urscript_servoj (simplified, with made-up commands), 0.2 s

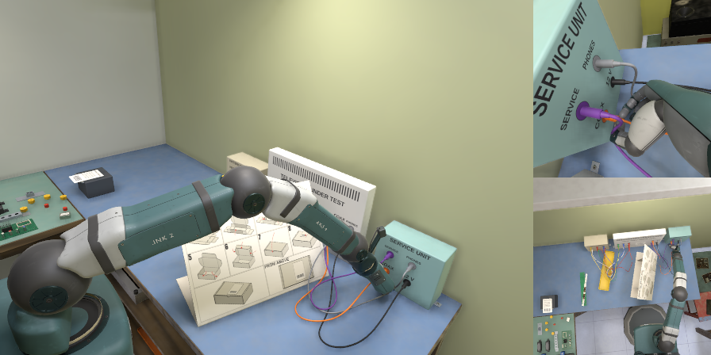R joints 16 68 63 12 101, 816 -186 42, 72 41 -56, 1 -82 -57, 0, tips 18 34 106, 19 54 108, 6 44 71. Torso joints 623. Base. Camera 25 -532 720, 61 67 -43, 75 -66 5
servoj([0.2797, 1.1823, 1.1055, 0.2025, 1.7703])
rq_move(255)
set_thumb([0.018, 0.034, 0.106])
set_index([0.019, 0.054, 0.108])
set_middle([0.006, 0.044, 0.071])
set_torso([0.623])
set_base([0.000, 0.000, 0.0000])

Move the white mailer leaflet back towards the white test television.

servoj([0.2752, 1.2002, 1.0639, 0.2237, 1.7700])
set_thumb([0.019, 0.040, 0.103])
set_index([0.020, 0.048, 0.105])
set_middle([0.006, 0.044, 0.069])
set_base([0.000, 0.000, 0.0004])
